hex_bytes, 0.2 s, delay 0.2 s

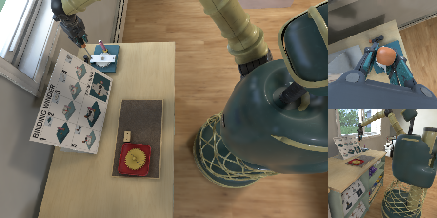R -475 714 668, -24 95 20, 63 0 77, 31. Base. Camera 1668, -7 93 37, 100 8 0

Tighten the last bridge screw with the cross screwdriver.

8077E680073880CA68CBF800800800
